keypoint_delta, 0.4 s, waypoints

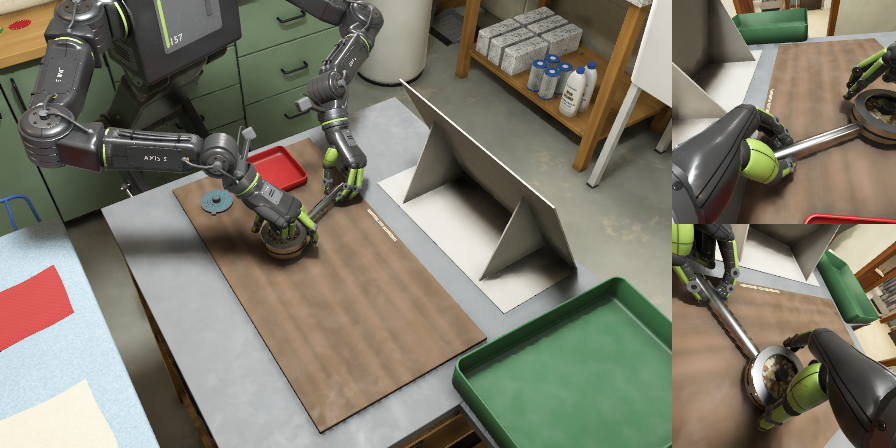R -109 952 856, -1 100 -1, 97 1 -24, 96, tips 15 -12 123, 24 106 124, 6 107 125, -10 41 64, -22 39 57. L -9 971 992, -31 86 -40, -79 0 61, 16, tips 14 -32 124, 23 -62 124, 5 -64 125, -10 -43 56, -22 -42 51. Base. Camera 1001, 0 73 68, 100 0 0

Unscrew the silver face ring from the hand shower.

R499498499546500568458500436t500500500i500500500m500501500r500500501l501500502 L501501500511501491488501509t501471488i499513496m500517492r500500500l500500500 B500500500
